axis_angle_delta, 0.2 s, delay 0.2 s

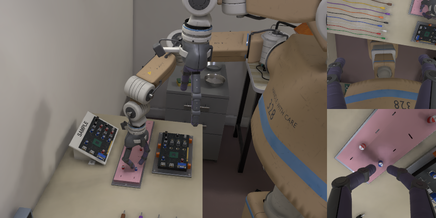R 452 -251 51, -1 0 -100, -84 -54 1, 18, tips 0 -18 146, 0 17 147. L 347 9 470, 0 0 -100, 0 -100 0, 126, tips 0 75 146, 0 -74 147. Base. Camera 493 626 848, -12 -83 -54, -99 11 6

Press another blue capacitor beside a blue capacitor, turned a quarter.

right position: 0.2 0.0 -0.3; rotation: -0.17 -0.67 0.72 0.9; gripper: 1.9; thumb: 0.0 0.0 0.0; index: 0.0 0.0 0.0
left position: -0.1 -0.1 0.0; rotation: 0.39 0.92 0.00 0.1
base: 0.0 0.0 0.0
